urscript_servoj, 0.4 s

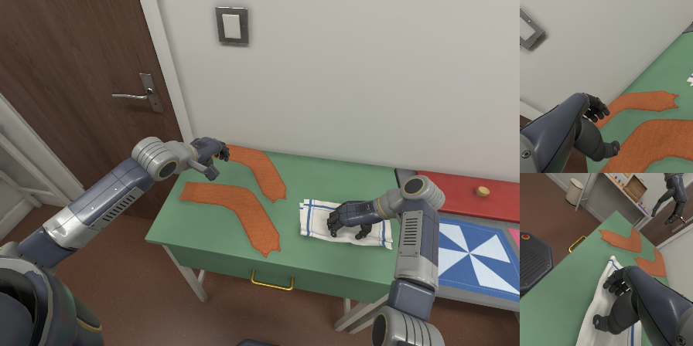R joints 7 30 5 71 35 -106 -93, 484 -169 815, 0 0 -100, 0 100 0, 52, tips 15 12 124, 21 79 125, 4 79 125, -13 79 121, -27 81 109. L joints 67 56 -84 104 42 -53 20, 553 224 952, 25 -7 -97, -93 25 -26, 52, tips 15 -13 124, 21 -80 125, 4 -80 125, -12 -81 122, -28 -83 109. Torso joints 596. Base. Camera 110 16 1455, 65 13 -75, 19 -98 0
servoj([0.1152, 0.5238, 0.0951, 1.2381, 0.6132, -1.8432, -1.6230]) # right
rq_move(117) # right
set_thumb([0.015, 0.012, 0.124]) # right
set_index([0.021, 0.079, 0.125]) # right
set_middle([0.004, 0.079, 0.125]) # right
set_ring([-0.013, 0.079, 0.121]) # right
set_little([-0.027, 0.081, 0.109]) # right
servoj([1.1675, 0.9804, -1.4625, 1.8141, 0.7247, -0.9271, 0.3559]) # left
rq_move(117) # left
set_thumb([0.015, -0.013, 0.124]) # left
set_index([0.021, -0.080, 0.125]) # left
set_middle([0.004, -0.080, 0.125]) # left
set_ring([-0.012, -0.081, 0.122]) # left
set_little([-0.028, -0.083, 0.109]) # left
set_torso([0.596])
set_base([0.000, 0.000, 0.0000])

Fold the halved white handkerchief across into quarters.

servoj([0.1151, 0.5225, 0.0940, 1.2335, 0.6093, -1.8402, -1.6245]) # right
rq_move(150) # right
set_thumb([0.015, 0.019, 0.124]) # right
set_index([0.021, 0.073, 0.125]) # right
set_middle([0.004, 0.073, 0.125]) # right
set_ring([-0.013, 0.071, 0.121]) # right
set_little([-0.027, 0.075, 0.109]) # right
servoj([1.1663, 0.9812, -1.4618, 1.8138, 0.7250, -0.9278, 0.3564]) # left
set_thumb([0.015, -0.014, 0.124]) # left
set_middle([0.004, -0.081, 0.125]) # left
set_little([-0.028, -0.082, 0.109]) # left
set_base([0.000, 0.000, -0.0002])
